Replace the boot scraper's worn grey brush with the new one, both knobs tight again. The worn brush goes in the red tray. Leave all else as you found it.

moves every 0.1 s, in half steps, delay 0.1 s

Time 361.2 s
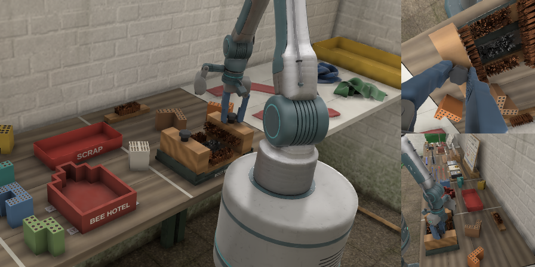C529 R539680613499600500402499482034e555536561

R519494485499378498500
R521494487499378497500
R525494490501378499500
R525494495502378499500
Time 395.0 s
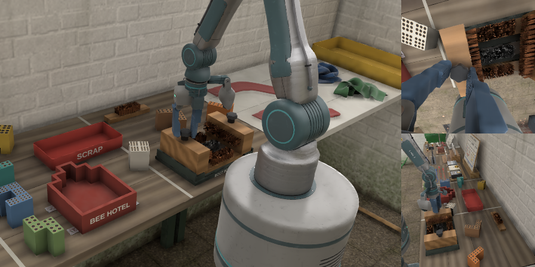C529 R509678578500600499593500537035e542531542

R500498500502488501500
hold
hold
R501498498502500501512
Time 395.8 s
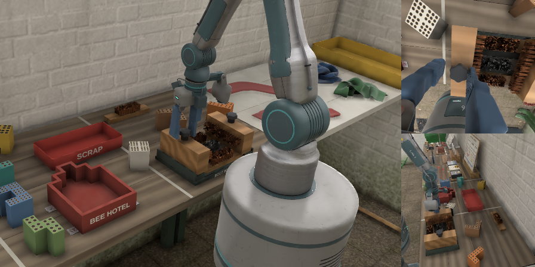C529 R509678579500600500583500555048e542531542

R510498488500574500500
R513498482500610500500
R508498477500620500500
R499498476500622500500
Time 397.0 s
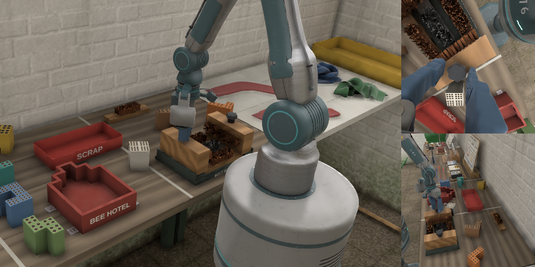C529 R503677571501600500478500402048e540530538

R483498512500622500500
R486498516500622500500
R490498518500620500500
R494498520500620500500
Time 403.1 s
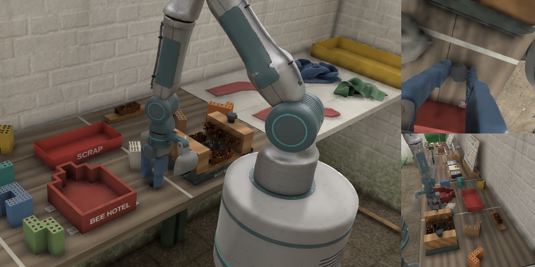C529 R487706548500600500572500430035e507548539

hold
hold
hold
R504494499
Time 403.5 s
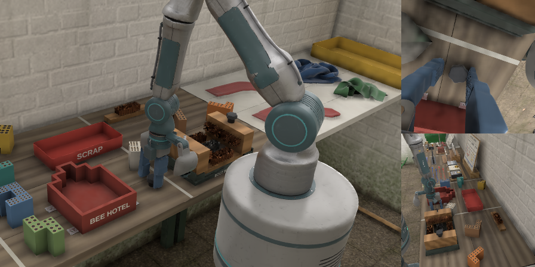C529 R487706549500600500572500430050e507548539

R507480496
R510460493
R509430494
R504408499500504500513
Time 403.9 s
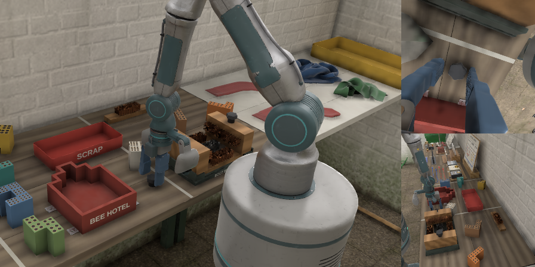C529 R488702548500600500572500430050e510545538

R507396507499518499500
R511396520499538499500
R520412537500568500500
R528434549500596500500
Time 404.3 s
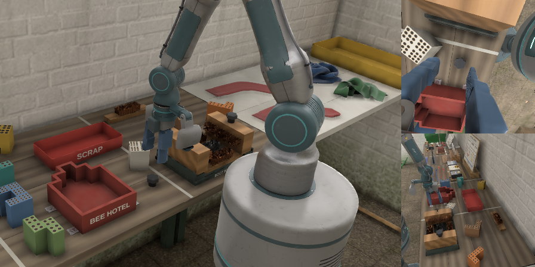C529 R489679551500600500556500417063e534530530

R532460557500610500500
R531482559501614498500
R530494558500612498500
R530498555502606498500
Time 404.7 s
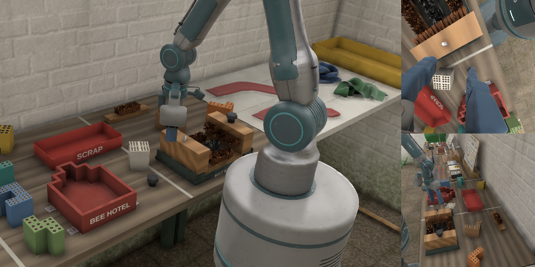C529 R495672561500600500489500401063e540529532

R525498545502584499500
R519496531502560499500
R509496516502532499500
R504498504
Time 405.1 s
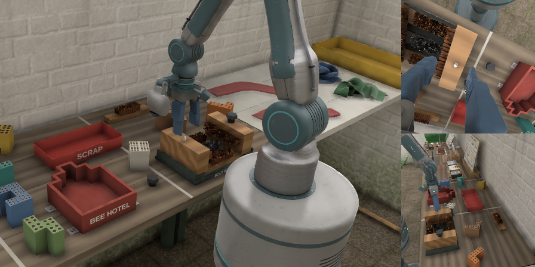C529 R500672571500600499432500426063e542529536

R501500499501500501500
hold
R501498499500500500500
hold
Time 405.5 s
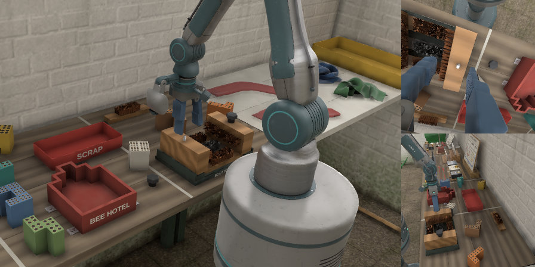C529 R500672572500600500429500430063e542529536

hold
R500518500
R500538500
R500554500
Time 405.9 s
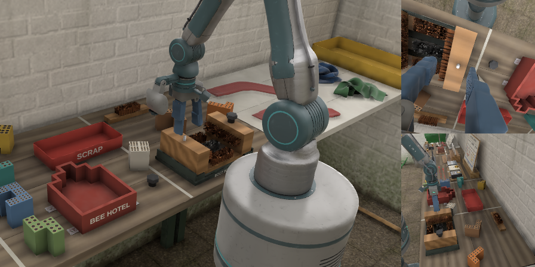C529 R500674572500600500429500430063e541530537

R500554500501502501500
R504538501
R509516503
R509502503
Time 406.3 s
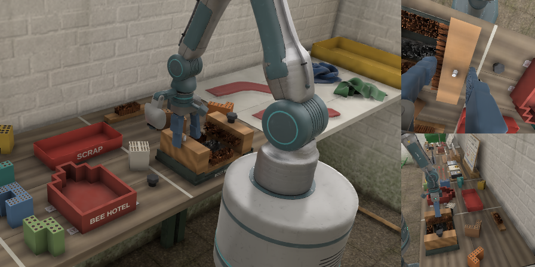C529 R500685572500600500428500430063e533534544

hold
hold
R503498500500500500472
hold
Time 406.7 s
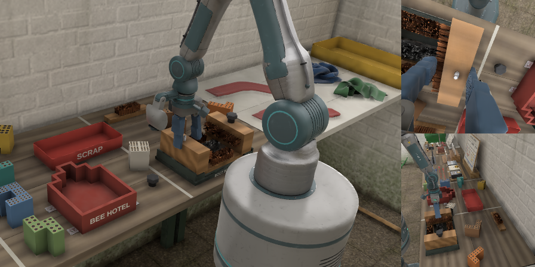C529 R501685573500600500428500430063e533535544

hold
hold
hold
hold
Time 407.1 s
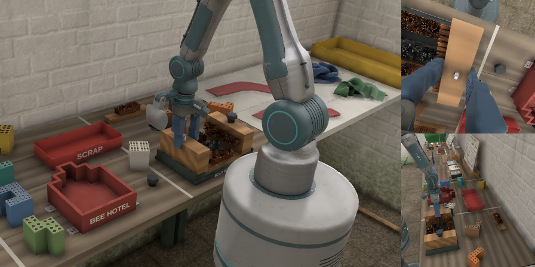C529 R501685573500600500428500430048e533535544

R501492499
R501484499
R501458499
R501432499
R501402499
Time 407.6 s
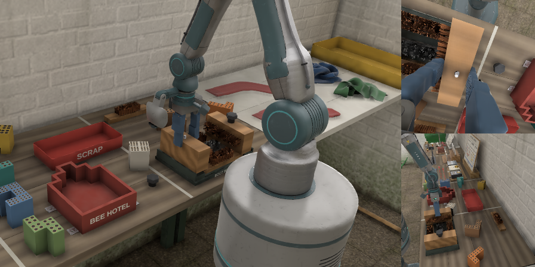C529 R501682573500600500428499430048e536533542

R499390501
R488398516
R469422534
R446458562
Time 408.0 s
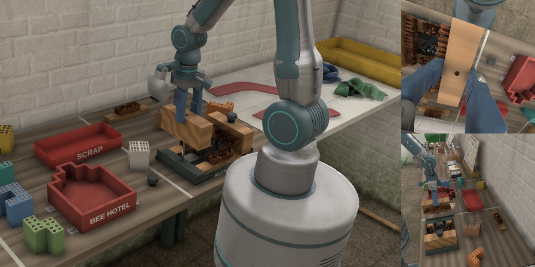C529 R499659574500600500428500431048e549526531

R432490576
R425506583
R425508580
R429514579
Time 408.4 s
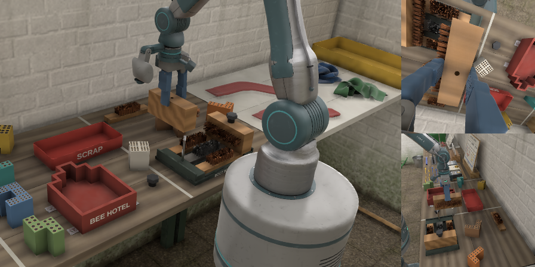C529 R486657589500600499428500430048e540531540

R432526576
R437548570
R447568557
R465588539
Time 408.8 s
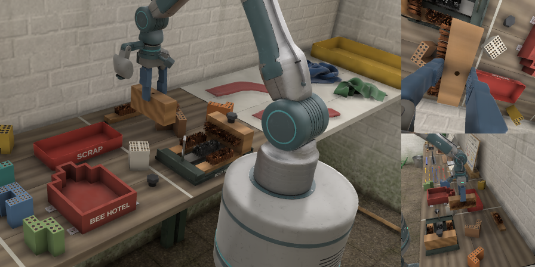C529 R471664605500600499428500430048e527541553

R481596523
R493590510
R500576500
R503552497
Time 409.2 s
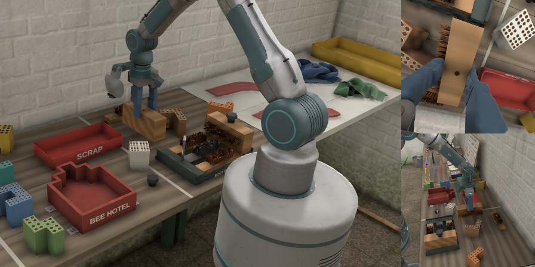C529 R466685611500600499428500430048e516553563

R503530497
R503510497
R503500497
hold
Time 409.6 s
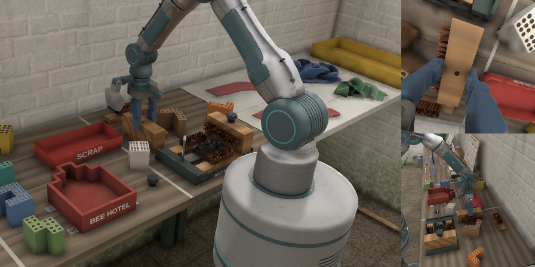C529 R466693611500600500428500431048e513558566

hold
R501498501500500500515
hold
hold
hold
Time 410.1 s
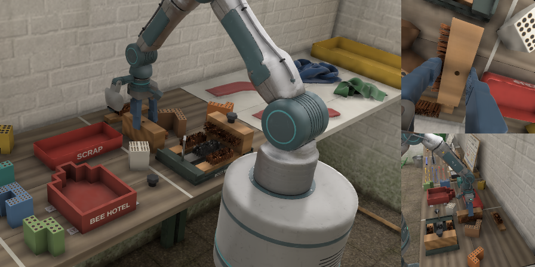C529 R466693611500600500428500431063e513558566

R503498497
hold
R501488496
R497472494
R507454490500510500500
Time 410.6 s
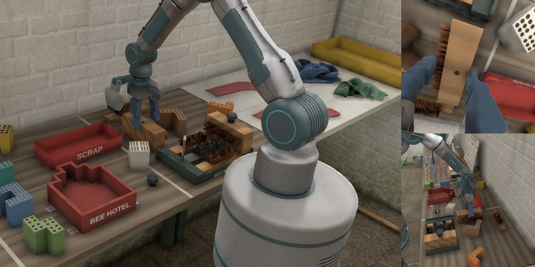C529 R466692611500600500428500431063e513557565

R531446485500530500500
R560456479500554500482
R586476472500576500500
R599494465498590499500
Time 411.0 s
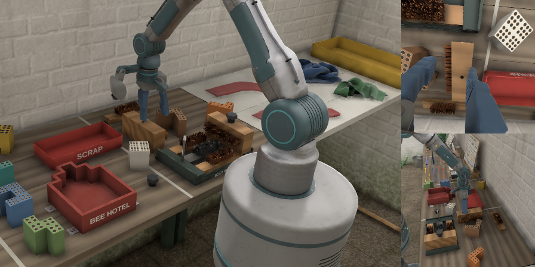C529 R474683607499600500411500454063e520549561

R604498465498594499500
R604498466500594498500
R604498465500594498500
R600504465500590498500
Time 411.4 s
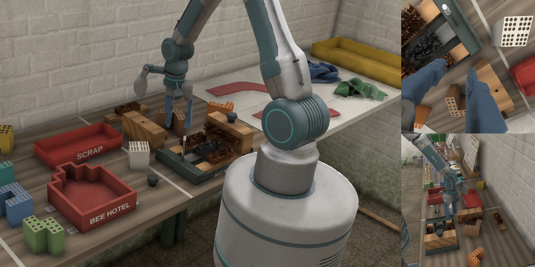C529 R496683600499600500402499522045e531541557

R594514466499586498500
R572526474499566498500
R539534486500536497500
R514530495500514497500
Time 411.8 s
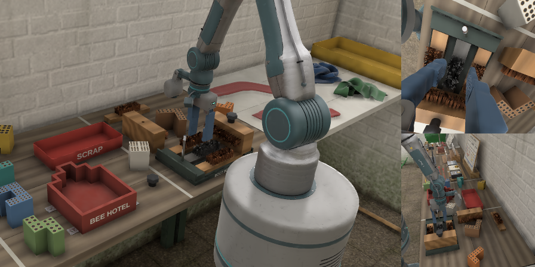C529 R513687594499600500428499570045e539537556

R503516497
hold
hold
hold
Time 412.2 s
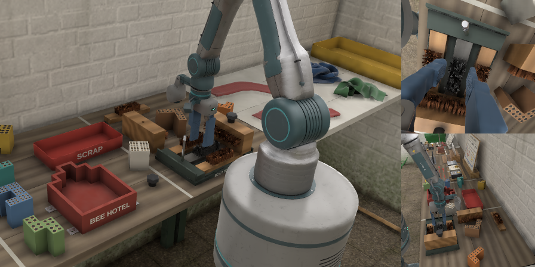C529 R514690594500600500430500572045e537539559

hold
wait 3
R503510497
R504522499
R503534500
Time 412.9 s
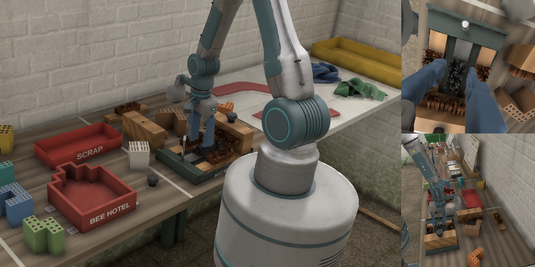C529 R514691594500600500430500572045e537540560

R501540501
R501542499
R503536497
R504524493
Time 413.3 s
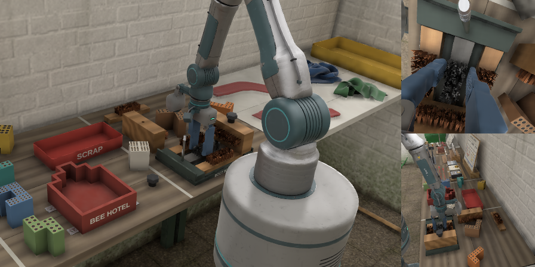C529 R514700594500600500430500572045e533545566

R507512493
hold
R504500496
R503500497500498500483
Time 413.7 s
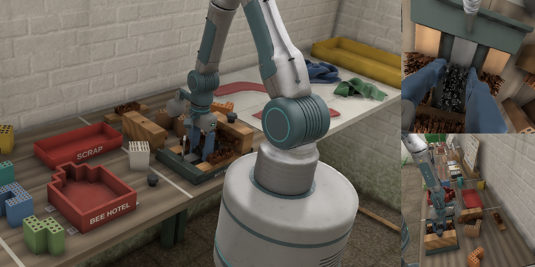C529 R515703593500600500430500572045e532548568

hold
R501500499500500500500
hold
hold
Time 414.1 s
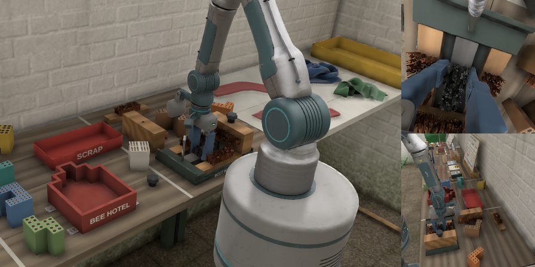C529 R515703593500600500430500571039e532548568

hold
R501496499497500503500
R501488499493500507500
R501484499490500510500
R501482499490500510500
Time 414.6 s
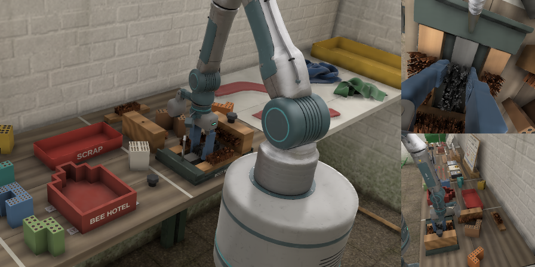C529 R515702593497600497430500571039e535547569

R500484497492500509500
R497486497494500509500
R496488493494500506500
R493488490494500506500
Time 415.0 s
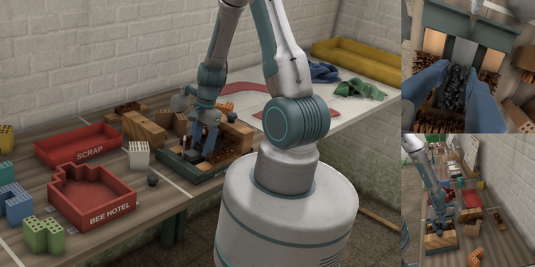C529 R515700593491599492430500571039e537546569

R494482492490500510500
R496474493486500514500
R497470494482500519500
R499466496479500521500
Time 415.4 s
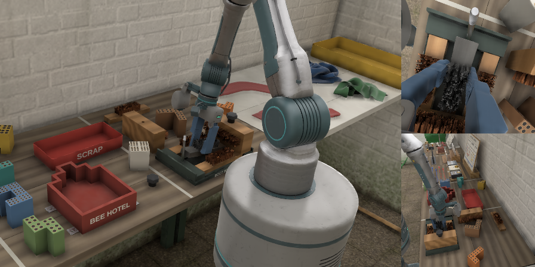C529 R514696592484597484430500571039e541545569

R497460497478500523500
R496458496476500524500
R496456496479500521500
R497456494485500519500
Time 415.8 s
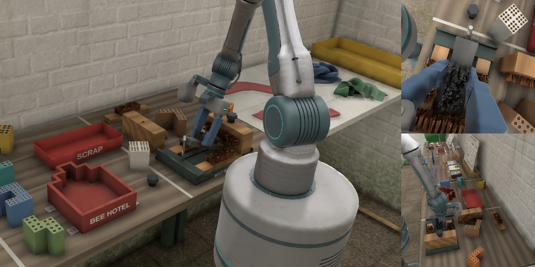C529 R513689591468590469430500572039e548544572

R491458489492500511500
R484462482
R476464473
R474464469503500494500
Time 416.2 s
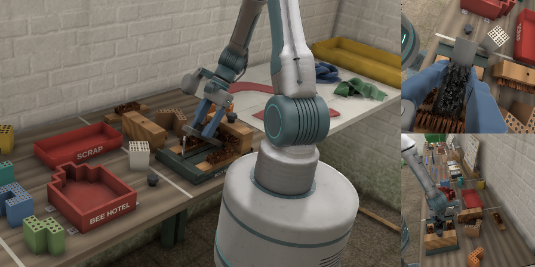C529 R512681589461584462430499572039e551542570

R486462477521498476500
R497462489542496454500
R489462497555480450500
R467468504555460456500
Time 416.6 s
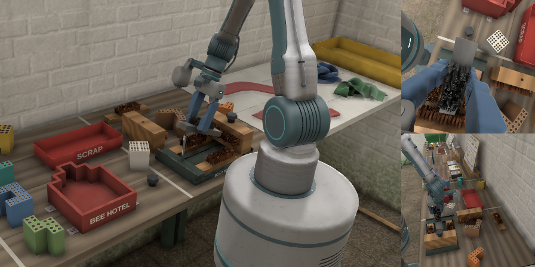C529 R508672585481596480428501570039e547531547

R441484513541432474500
R420502513518408491500
R414512510502396499500
R415514508499394503500
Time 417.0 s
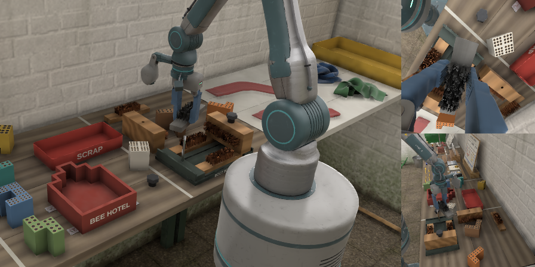C529 R496670587501600501405501530039e539532543

R414512507498392504500
R413512506500392502500
R412514507499394502500
R412514507499394502500
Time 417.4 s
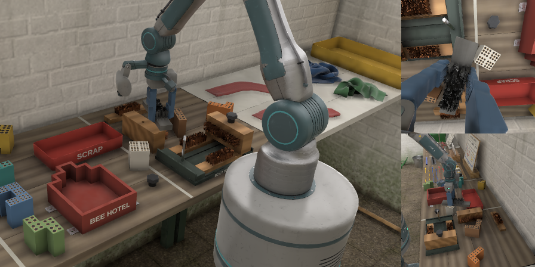C529 R477673589501600500412501452039e527538547

R413514508499394502500
R414514508500394503500
R412514510499392503500
R413512509499392502500
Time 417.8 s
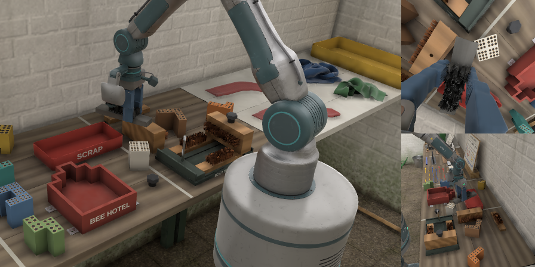C529 R458677591501600500472500404039e515547550

R414512509500396502500
R418512508502400502500
R435508506501418503500
R454504505501440503500
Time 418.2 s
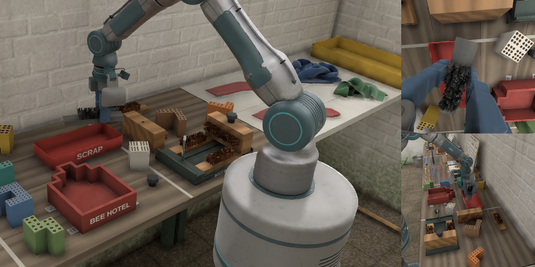C529 R439680593501600500548499412039e504557553

R478500503500468503500
R494498500500488503500
hold
hold
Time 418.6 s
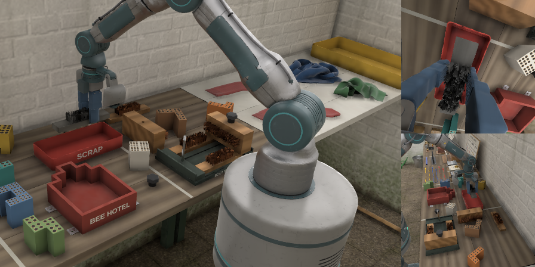C529 R432682593500600500571500429039e500561553

hold
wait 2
R504496501
hold
R504496501
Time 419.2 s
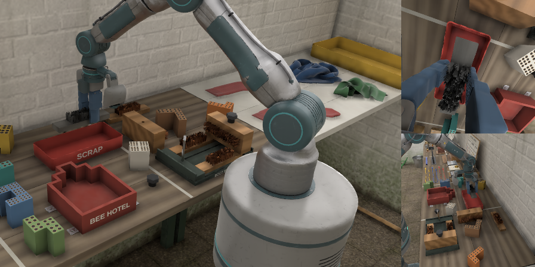C529 R432681593500600500571500429039e500561553

hold
hold
R487504513
R470512527
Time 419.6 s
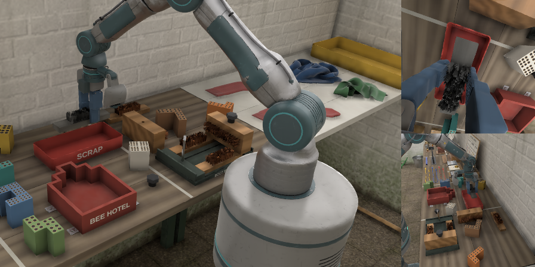C529 R432681594500600500571500429039e501561553

R449524545
R435532559500502500500
R434548561
R442562553
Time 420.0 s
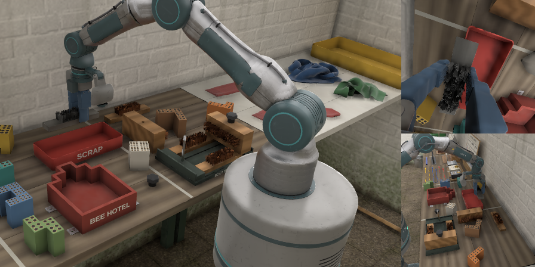C529 R419690606502600499570498429039e491581561

R465568530
R489566511
R501550501
R503530500
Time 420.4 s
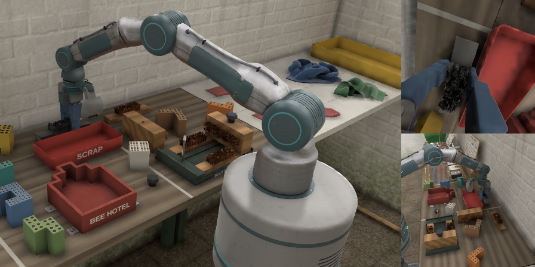C529 R414703610501600500570499429039e487594564

R503512500
hold
hold
hold
hold
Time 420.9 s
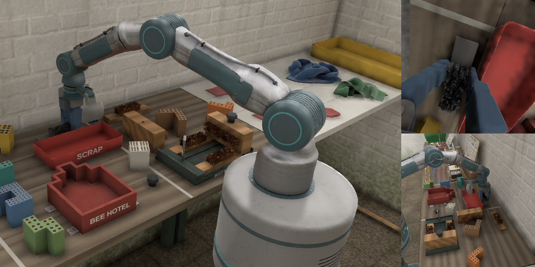C529 R414706610500600500570500429039e486597564

R503498497500500500513
hold
hold
R503496500
hold
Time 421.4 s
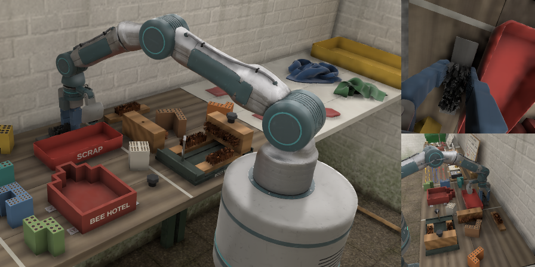C529 R414706610501600500570500429039e486597564

hold
R504494499
R507476496
R510454493
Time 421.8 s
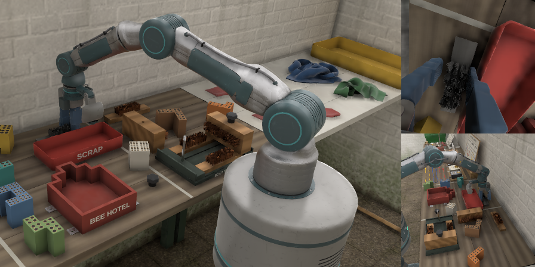C529 R414705610501600500570500429052e486597564

R510422496
R513404504
R530410529
R553434552
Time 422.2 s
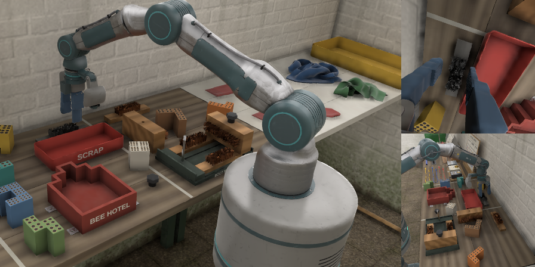C529 R416689610500600500570500429052e489586563

R570464572
R576486580
R578498583
R578498583500500500500
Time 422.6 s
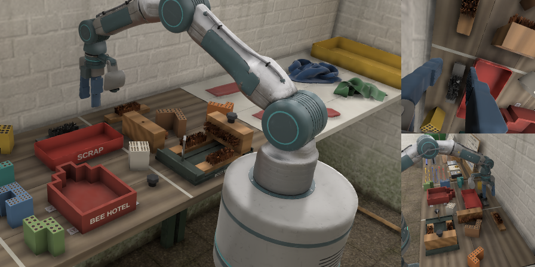C529 R430683626500600500570500429052e497579569

R580498581
R580498581
R578498580
R578498580
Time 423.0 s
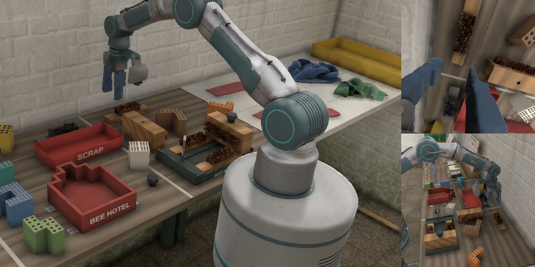C529 R447683644500600499570499429052e506579578

R576504580
R568512573
R546524548
R523534520
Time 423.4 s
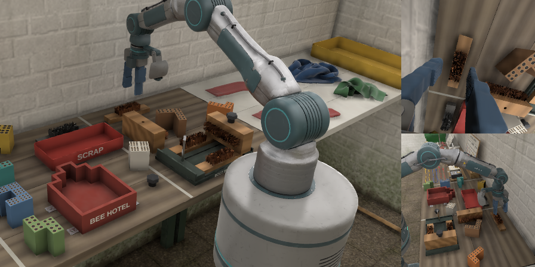C529 R462685660500600499570499429052e513583587

R506524503
R501508499
R500498497
hold
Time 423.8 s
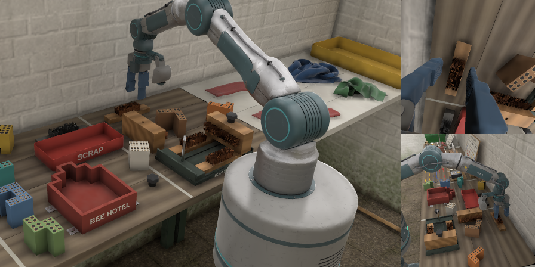C529 R463690662501600500570499429052e514587590

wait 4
R500496494
hold
hold
hold
